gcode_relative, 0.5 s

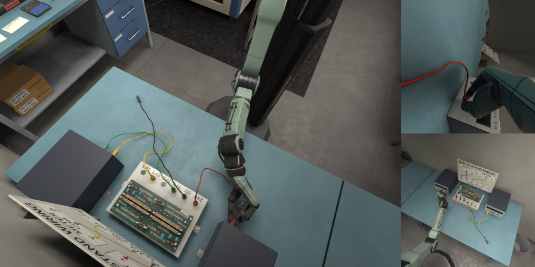R 566 553 48, 73 44 -53, -52 85 0, 0, tips 21 44 148, 21 69 151, 8 54 77, -14 52 68. Base. Camera 717 510 816, -26 -36 -90, -86 51 4

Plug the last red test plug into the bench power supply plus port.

G91 G1 X13.6 Y6.1 Z-0.2
M100 (thumb) 0.0 2.5 -1.5
M100 (index) 0.5 -3.1 -1.5
